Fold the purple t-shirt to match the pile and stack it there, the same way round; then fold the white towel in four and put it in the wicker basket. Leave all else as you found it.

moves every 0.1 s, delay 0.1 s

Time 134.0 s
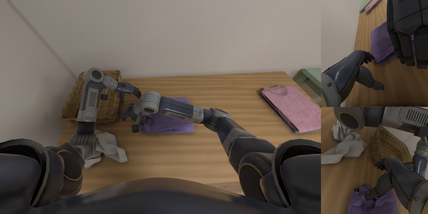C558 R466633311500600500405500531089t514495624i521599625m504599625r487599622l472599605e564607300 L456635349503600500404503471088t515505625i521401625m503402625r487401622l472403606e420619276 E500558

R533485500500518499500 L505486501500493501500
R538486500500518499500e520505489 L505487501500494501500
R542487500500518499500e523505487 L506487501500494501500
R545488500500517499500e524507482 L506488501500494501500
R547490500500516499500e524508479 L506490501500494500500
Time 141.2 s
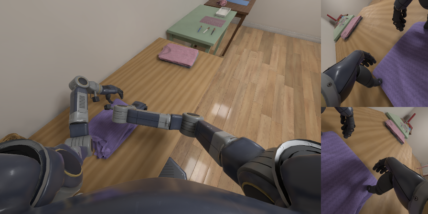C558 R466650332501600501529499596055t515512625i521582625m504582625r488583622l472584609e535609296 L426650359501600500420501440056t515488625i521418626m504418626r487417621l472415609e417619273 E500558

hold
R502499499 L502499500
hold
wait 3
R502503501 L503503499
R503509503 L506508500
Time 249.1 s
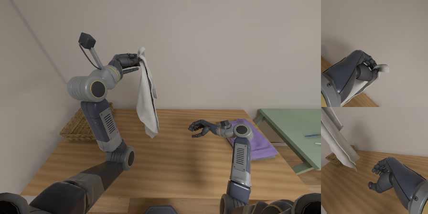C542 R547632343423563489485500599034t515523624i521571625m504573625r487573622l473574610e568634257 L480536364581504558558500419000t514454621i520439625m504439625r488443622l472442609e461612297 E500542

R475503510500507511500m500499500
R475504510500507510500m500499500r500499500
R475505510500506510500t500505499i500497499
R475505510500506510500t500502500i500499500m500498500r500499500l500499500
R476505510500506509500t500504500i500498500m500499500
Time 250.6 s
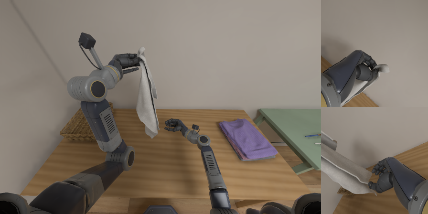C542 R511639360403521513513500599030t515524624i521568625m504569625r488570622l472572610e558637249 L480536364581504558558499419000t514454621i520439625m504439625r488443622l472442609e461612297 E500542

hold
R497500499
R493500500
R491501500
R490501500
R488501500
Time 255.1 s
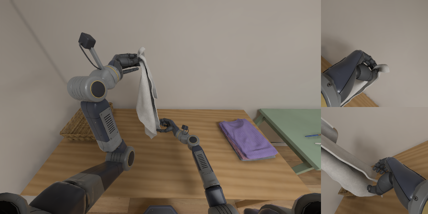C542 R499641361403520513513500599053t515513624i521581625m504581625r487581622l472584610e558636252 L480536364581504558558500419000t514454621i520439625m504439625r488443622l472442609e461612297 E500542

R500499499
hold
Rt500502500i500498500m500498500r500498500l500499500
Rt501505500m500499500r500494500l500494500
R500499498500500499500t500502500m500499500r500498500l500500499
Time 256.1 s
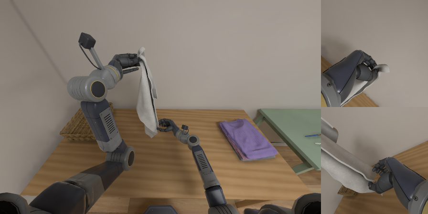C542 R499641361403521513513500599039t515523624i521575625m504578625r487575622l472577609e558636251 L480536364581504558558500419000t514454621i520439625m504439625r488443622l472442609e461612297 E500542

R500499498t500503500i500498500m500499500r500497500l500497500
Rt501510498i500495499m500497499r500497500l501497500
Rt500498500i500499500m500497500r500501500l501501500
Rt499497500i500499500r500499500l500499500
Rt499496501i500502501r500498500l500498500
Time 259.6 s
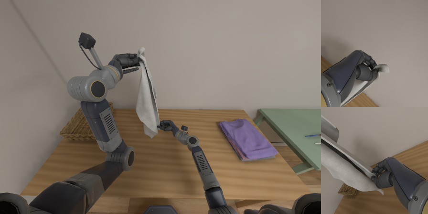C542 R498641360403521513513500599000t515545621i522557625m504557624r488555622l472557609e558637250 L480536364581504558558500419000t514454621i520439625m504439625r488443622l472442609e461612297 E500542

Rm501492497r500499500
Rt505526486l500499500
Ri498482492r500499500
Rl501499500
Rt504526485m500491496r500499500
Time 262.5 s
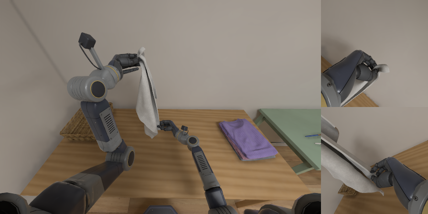C542 R498641360403521513513500599000t516546621i526556625m503557624r488552622l472554609e558637250 L480536364581504558558500419000t514454621i520439625m504439625r488443622l472442609e461612297 E500542

R509498502501501496500 L494503501499498501500
R512497503501501495500 L491504502498497501500
R512497504501500494500 L490506502498496501500
R514496505501500493500 L489507503498495501500
R516496505502501492500 L489507504497495502500
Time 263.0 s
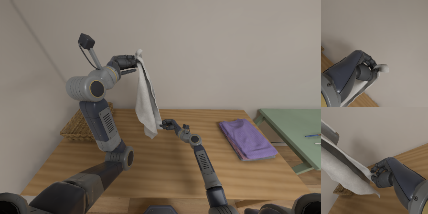C542 R503641362405528514514498599000t516546621i526556625m503557624r488552622l472554609e558636251 L477539365579506562562498421000t514454621i520439625m504439625r488443622l472442609e460612297 E500542

R516495505502501491500 L488508505496495502500
R517494506501501491500 L487510504497494502500
R518493507501501490500 L487512505497494502500i500520492
R518493507502501490500e509497511 L487512505496493502500
R519492508502501489500 L486514506496493503500
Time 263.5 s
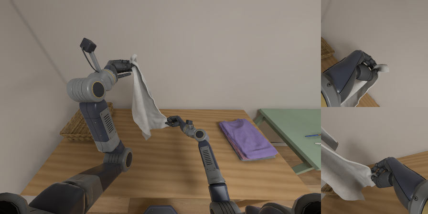C542 R512639366411543517515493599000t516546621i526556625m503557624r488552622l472554609e560636255 L470544369571513569570496428000t514454621i520439625m504439625r488442622l472442609e459613296 E500542

R520491508502501488500 L486516506496493503500
R519490508502501488500 L486517507495492502500l501501500
R519489509502501488500 L486517507495492502500
R519488509502501488500 L487519507495492503500
R519488509502501487500 L487520507495492503500
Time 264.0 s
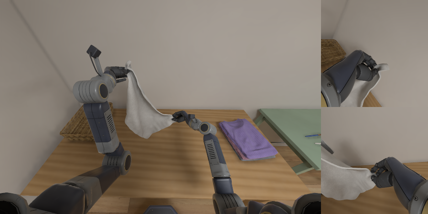C542 R523635371423561520514486598000t516546621i526556625m503557624r488552622l472554609e564634261 L461554373560522576579493439000t514454621i520438625m504439625r487442622l473443609e457616293 E500542

R518487509502501486500 L488521508495492503500
R517485509502501487500 L488522508495492503500
R516485509502501487500 L489522508496492503500
R516485510502501487500 L489523507495492503500
R515485510502501487500 L490523507495491503500
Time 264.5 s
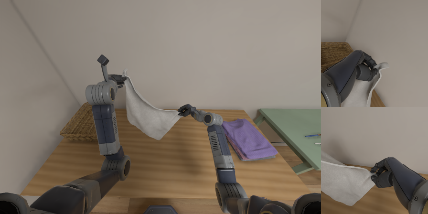C542 R534629377441577524512479597000t516547621i526556625m503557624r488552622l472554609e568630269 L454567379547533582588494453000t514454621i520438625m504439625r487442622l473443609e457619289 E500542

R514484509502501487500r500499500 L491523508495491503500
R513484509502501487500 L493524508495492503500
R512484509502501487500 L493523507496492502500
R510484508502501488500 L494523507496493502500
R509484508502501489500 L495523507496493503500
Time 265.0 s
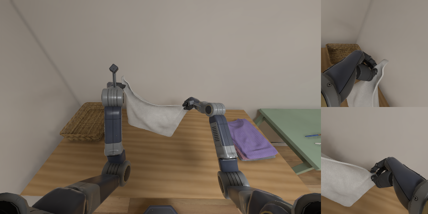C542 R543621383462588528508473596000t516547621i526556625m503557624r488552622l472554609e572625278 L449580384532543585594495467000t514453621i520438625m504439625r487442622l473443609e457622286 E500542

R508485508502501489500 L495522506496493503500
R507485507502501489500 L496522506496493502500
R506485507502501490500 L497521506496493502500
R506486506502501491500 L498520505496494502500
R505487506502501491500 L499518505497495502500
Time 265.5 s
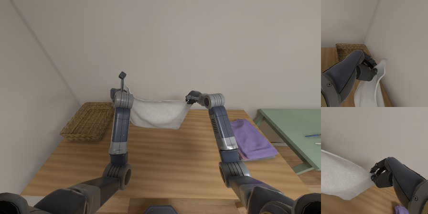C542 R548613388481593532504469595000t516547621i526556625m503557624r488551622l472554609e574619285 L446593388519551584598497480000t514453621i520438625m504439625r487442622l473443609e458623284 E500542

R503487505501501492500 L499517504497495502500
R502489504501501493500 L500515503497495501500
R502490504501501493500 L500513503497496501500
R502491504501500494500 L499512503498497501500
R502492502501500495500 L500510502499497501500
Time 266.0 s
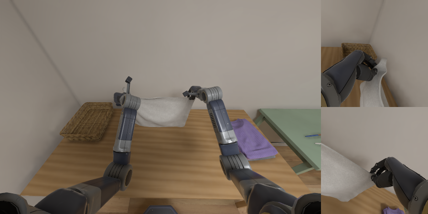C542 R551607392495594534500466594000t516547621i526556625m503557624r488551622l472554609e575615290 L446603391510556582599499489000t514453621i520438625m504439625r487442622l473443609e459623284 E500542

R501495500 L500506500499498501500
hold
hold
hold
R499499499
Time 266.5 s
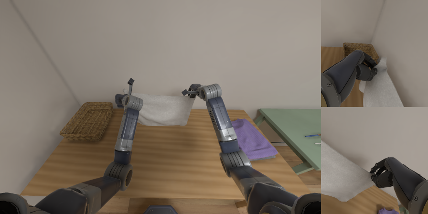C542 R551606393500594534499466594000t516547621i526556625m503557624r488551622l472554609e575613292 L446606392507557582600500492000t514453621i520438625m504439625r487442622l473443609e459623284 E500542

L499499499
hold
hold
hold
hold
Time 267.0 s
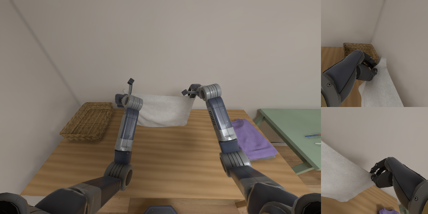C542 R551606393500594534499466594000t516547621i526556625m503557624r488551622l472554609e575613292 L446606392507557582600500492000t514453621i520438625m504439625r487442622l473443609e459623284 E500542

hold
hold
hold
hold
hold
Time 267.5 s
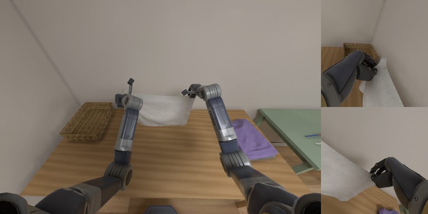C542 R551606393500594535499465594000t516547621i526556625m503557624r488551622l472554609e575613292 L446606392507557582600500492000t514453621i520438625m504439625r487442622l473443609e459623284 E500542

hold
hold
hold
hold
hold
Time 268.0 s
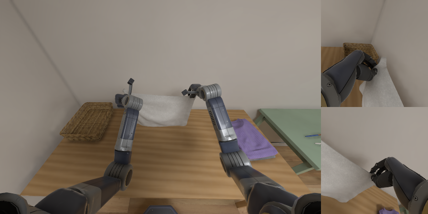C542 R551606393500594534499466594000t516547621i526556625m503557624r488551622l472554609e575613292 L446606392507557582600500492000t514453621i520438625m504439625r487442622l473443609e459623284 E500542

hold
hold
hold
hold
hold
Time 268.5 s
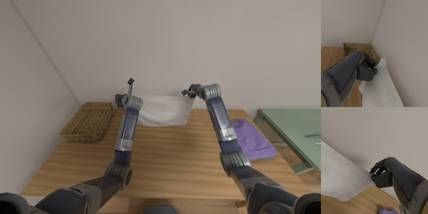C542 R551606393500594534499466594000t516547621i526556625m503557624r488551622l472554609e575613292 L446606392507557582600500492000t514453621i520438625m504439625r487442622l473443609e459623284 E500542

hold
hold
hold
hold
hold
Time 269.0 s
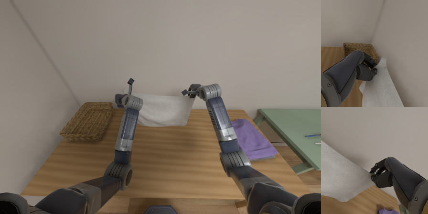C542 R551606393500594534499466594000t516547621i526556625m503557624r488551622l472554609e575613292 L446606392507557582600500492000t514453621i520438625m504439625r487442622l473443609e459623284 E500542

hold
hold
hold
hold
hold
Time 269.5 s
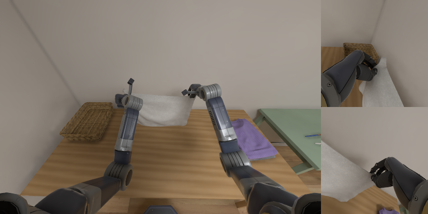C542 R551606393500594534499466594000t516547621i526556625m503557624r488551622l472554609e575613292 L446606392507557582600500492000t514453621i520438625m504439625r487442622l473443609e459623284 E500542

hold
hold
hold
hold
hold
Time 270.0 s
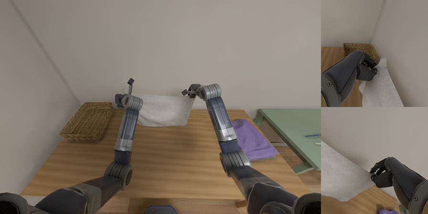C542 R551606393500594534499466594000t516547621i526556625m503557624r488551622l472554609e575613292 L446606392507557582600500492000t514453621i520438625m504439625r487442622l473443609e459623284 E500542

hold
hold
hold
hold
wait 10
R500502498e503501501 L500502499e497502502
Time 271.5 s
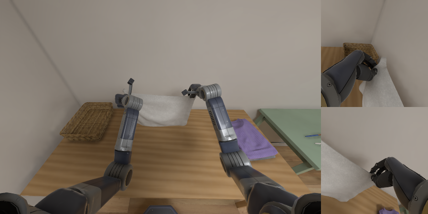C542 R551606393500594534499466594000t516547621i526556625m503557624r488551622l472554609e575613292 L446606392507557582600500492000t514453621i520438625m504439625r487442622l473443609e459623284 E500542

R500509498e503508501 L500509499e497509502
R500517499e500516501 L499518498e498517501
R499524499e499521500 L499523499e499521500
R499525499e499522499 L499524499e500521499
R500521499e499520500 L499521499e500520500
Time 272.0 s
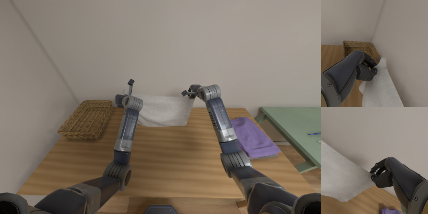C542 R551607393499594534499466594000t516547621i526556625m503557624r488551622l472554609e576612291 L446607392507557582600500492000t514453621i520438625m504439625r487442622l473443609e458622284 E500542

R500517499e500519501 L500518498e500519502
R500516498e500518502 L500516498e500519503
R500512498e501516504 L500512499e501517504
L499505499
hold
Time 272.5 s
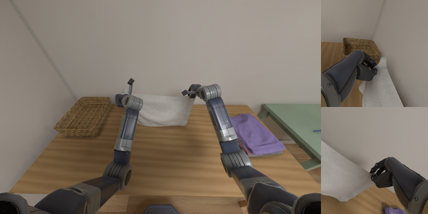C542 R551605393500594535499465594000t516547621i526556625m503557624r488551622l472554609e576612292 L446606392507557582600500492000t514453621i520438625m504439625r487442622l473443609e459622284 E500542

hold
hold
hold
L500500499
R500501499 L500501498
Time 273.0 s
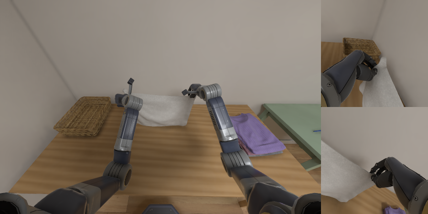C542 R551605393500594535499465594000t516547621i526556625m503557624r488551622l472554609e576613292 L446606392507557582600500492000t514453621i520438625m504439625r487442622l473443609e459623284 E500542

R500503496 L500505496
R500506492 L499510493
R499507490501500500500 L499513492
R499508490 L499514491500501500500
R499509490501500500500 L499515491
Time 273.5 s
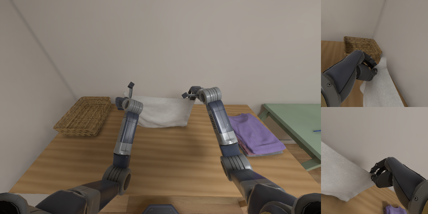C542 R551608390499594535499465594000t516547621i526556625m503557624r488551622l472554609e576615289 L446611389507557582600500491000t514453621i520438625m504439625r487442622l473443609e458625281 E500542

R500509489 L499516490
R500510488 L499516489500501500500
R500511487501500500500 L499516488
R500511486 L499516487
R500512485501500500500 L499516486500501499500
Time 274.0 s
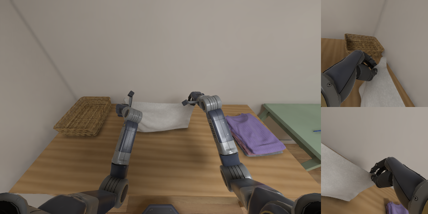C542 R551614384499593537499463593000t516547621i526556625m503557624r488551622l472554609e575621282 L446620384508557581599500490000t514453621i520438625m504439625r487442622l473443609e456630273 E500542

R500513484 L499516486
R500513483501501500500 L499516485499501500500
R500514482 L500516484
R500515482501500500500 L499515483499501500500
R499515481 L499515481499501500500
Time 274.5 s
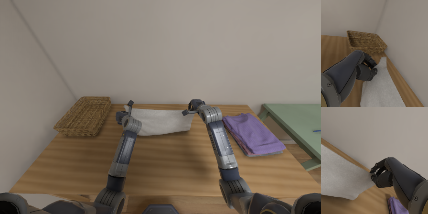C542 R552622376500592538500462592000t516547621i526556625m503557624r488551622l472554609e572628272 L446629376510558581599500488000t514453621i520438625m504439625r487442622l473443609e454634263 E500542

R499515480501500499500 L499515480499501500500
R500515479 L500514480
R500516478501500500500 L500513480499501501500
R500516478 L499514479
R500516478501500500500 L499514479499501500500
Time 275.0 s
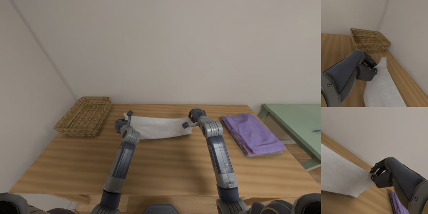C542 R552631365500592540500460592000t516547621i526556625m503557624r488551622l472554609e566635257 L445637366511560579599500486000t514453621i520438625m504439625r487442622l473443609e451637251 E500542

R500515477502500500500 L500513479498501500500
R500514477 L500512479498501500500
R500513477 L500511478499501500500
R500512477 L500511478
R500512477 L499511479499501500500
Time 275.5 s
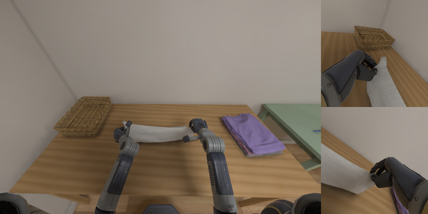C542 R552639353500591542500458591000t516547621i526556625m503557624r488551622l472554609e556637240 L446644355513562578599500484000t514453621i520438625m504439625r487442622l473443609e448637239 E500542

R500511478 L499510480
R500511478 L500509479
R500510478 L500509479499501500500
R501510478 L500509480
R500509479e478490477 L500508481
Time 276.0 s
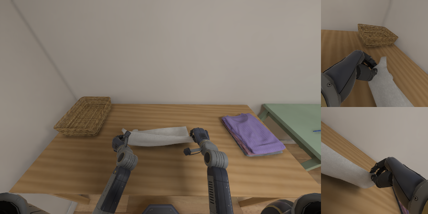C542 R552645341500591542500458591000t516547621i526556625m503557624r488551622l472554609e544635225 L445650344514563576598500482000t514453621i520438625m504439625r487442622l473443609e445636227 E500542

R500509479e481489478 L500508481
R500508480e490490478 L500508481499501500500
R500507481e497492478 L500506482
R501506481e497491479 L500505482
R501506482e499491479 L500506483
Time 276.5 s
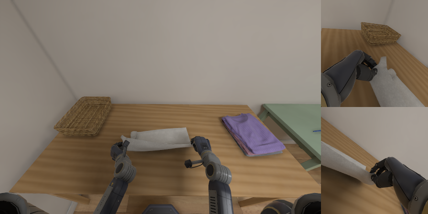C542 R552650331500591542499458591000t516547621i526556625m503557624r488551622l472554609e537629213 L446654334515563576598499481000t514453621i520438625m504439625r487442622l473443609e442633217 E500542

R500506483e503491480 L500505484
R500505484 L500504485499501500500
R500504485 L500503486
R500504486 L500504487
R500503488 L501503489
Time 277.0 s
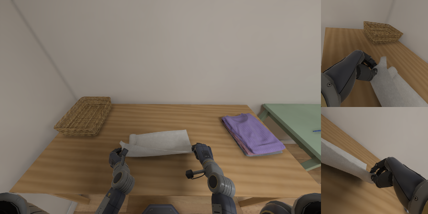C542 R552653322500591542499458591000t516547621i526556625m503557624r488551622l472554609e537624203 L446657326516564575598499480000t514453621i520438625m504439625r487442622l473443609e439629209 E500542

R500502493
R500500497501500500500 L500500498
R501500499
hold
R500500500
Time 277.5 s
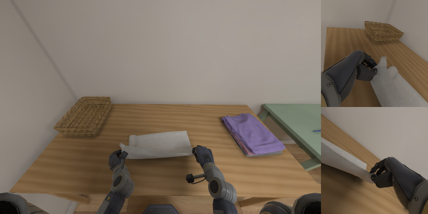C542 R552654320500591542500458591000t516547621i526556625m503557624r488551622l472554609e537622199 L446657324516564575598499480000t514453621i520438625m504439625r487442622l473443609e438628207 E500542

hold
hold
R501500500 L501500500
L501500501
hold
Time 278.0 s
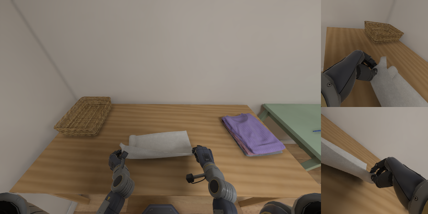C542 R552654320500591542500458591000t516547621i526556625m503557624r488551622l472554609e538622200 L446658324516564575598499480000t514453621i520438625m504439625r487442622l473443609e438628207 E500542

hold
hold
hold
hold
hold
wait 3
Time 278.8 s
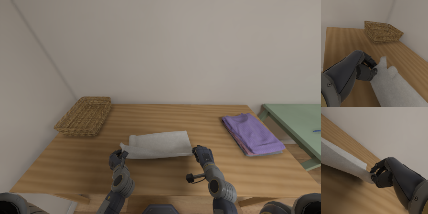C542 R552654320500591542500458591000t516547621i526556625m503557624r488551622l472554609e538622200 L446658324516564575598499480000t514453621i520438625m504439625r487442622l473443609e438628207 E500542

hold
hold
hold
hold
hold
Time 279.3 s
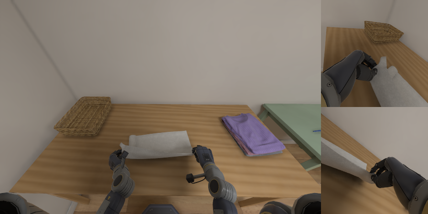C542 R552654320500591542500458591000t516547621i526556625m503557624r488551622l472554609e538622200 L446658324516564575598499480000t514453621i520438625m504439625r487442622l473443609e438628207 E500542

hold
hold
hold
hold
hold
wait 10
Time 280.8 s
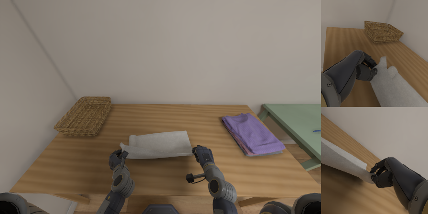C542 R552654320500591542500458591000t516547621i526556625m503557624r488551622l472554609e538622200 L446658324516564575598499480000t514453621i520438625m504439625r487442622l473443609e438628207 E500542

hold
hold
hold
hold
hold
